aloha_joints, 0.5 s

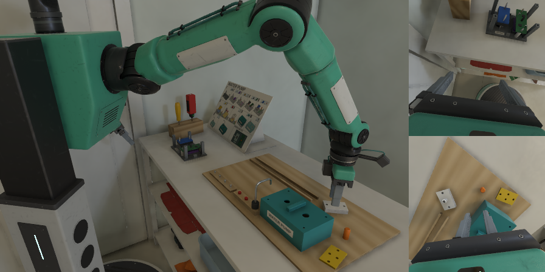R joints 49 122 -108 91 -58 40 -135, 63 -798 123, 0 1 -100, -100 10 0, 30. L joints 14 23 -43 124 28 -84 3, 450 35 96, 33 -41 -85, -78 -62 0, 110. Torso joints 706. Base. Camera -644 -571 610, 90 19 -40, 20 -98 -3
[0.247, 0.401, -0.742, 2.167, 0.482, -1.471, 0.052, 1.00, 0.855, 2.131, -1.884, 1.586, -1.011, 0.704, -2.354, 0.27, 0.706, 0.000, 0.000, 0.000]

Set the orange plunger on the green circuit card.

[0.246, 0.402, -0.741, 2.168, 0.483, -1.470, 0.052, 1.00, 1.005, 2.032, -2.100, 1.383, -0.906, 0.674, -2.507, 0.27, 0.706, 0.000, 0.000, 0.000]
